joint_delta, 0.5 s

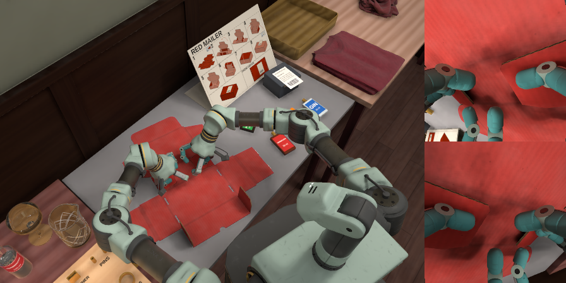R joints 76 17 -88 66 -103 74 114, 594 8 29, 0 46 -89, 0 89 46, 44, tips 0 -31 133, 26 15 133, -26 15 133. L joints 82 26 -99 70 -89 67 107, 594 74 29, 0 -45 -89, 0 89 -45, 45, tips 0 31 133, 26 -15 132, -26 -15 132. Torso joints 327. Base. Camera -65 337 1185, 50 -32 -81, -54 -84 0

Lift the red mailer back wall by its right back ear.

R589595460710448576624501t500501500i500500500m500500500 L608591451693434555616499t500499499i500500500m500500500 B500500500
